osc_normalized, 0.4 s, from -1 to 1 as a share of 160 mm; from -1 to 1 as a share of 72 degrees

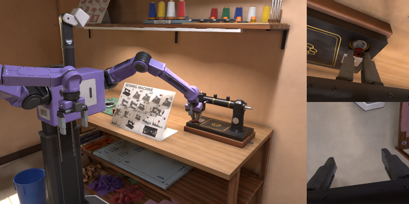R 368 -211 1036, 0 0 -100, 0 100 0, 94. L 504 563 886, -8 45 -89, -99 -17 0, 19. Base. Camera 1244 -772 1445, -60 74 -29, 78 63 1

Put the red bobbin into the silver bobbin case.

[0.000, 0.000, 0.000, 0.000, 0.000, 0.000, -1.00, 0.003, 0.006, -0.019, 0.000, 0.000, 0.003, 0.63, 0.000, 0.000, 0.000]
